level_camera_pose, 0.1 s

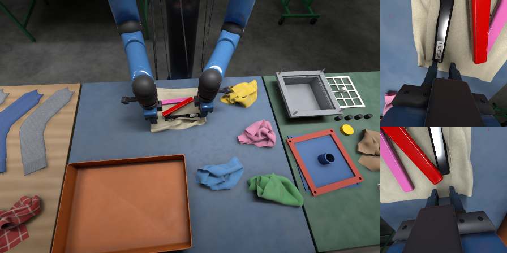R -122 691 328, 0 100 -1, 14 -1 -99, 30. L 95 691 365, 0 100 -1, -13 1 99, 30. Base. Camera 704, 5 92 39, 100 -6 0
R469673332500600499514499401030 L524673341500600499487501599030 B500500500

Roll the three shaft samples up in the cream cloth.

R470673331500600499514499401039 L524673340500600499487501599040
